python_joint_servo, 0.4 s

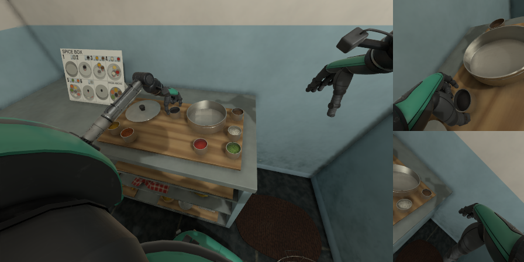R joints 101 39 -84 93 -104 67 -148, 581 -80 255, 0 0 -100, 91 42 0, 96, tips 15 -12 123, 21 106 124, 4 106 125, -13 107 122, -28 104 102. L joints 23 51 -2 85 58 -67 -14, 544 450 62, -1 0 -100, -98 18 1, 46, tips 15 -5 124, 15 -88 125, 6 -44 74, -10 -40 66, -22 -39 59. Torso joints 271. Base. Camera 113 42 505, 57 37 -73, 50 -86 -5
right.servo_j([1.755, 0.688, -1.460, 1.629, -1.819, 1.175, -2.579])
right.gripper.move(0.096)
right.move_thumb(0.015, -0.012, 0.123)
right.move_index(0.021, 0.106, 0.124)
right.move_middle(0.004, 0.106, 0.125)
right.move_ring(-0.013, 0.107, 0.122)
right.move_little(-0.028, 0.104, 0.102)
left.servo_j([0.409, 0.883, -0.038, 1.482, 1.020, -1.175, -0.238])
left.gripper.move(0.046)
left.move_thumb(0.015, -0.005, 0.124)
left.move_index(0.015, -0.088, 0.125)
left.move_middle(0.006, -0.044, 0.074)
left.move_ring(-0.010, -0.040, 0.066)
left.move_little(-0.022, -0.039, 0.059)
torso.move(0.271)
base.move(0.000, 0.000, 0.000)

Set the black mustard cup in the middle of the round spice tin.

left.servo_j([0.397, 0.876, -0.039, 1.476, 1.015, -1.157, -0.245])
left.move_index(0.015, -0.089, 0.125)
left.move_little(-0.021, -0.039, 0.059)
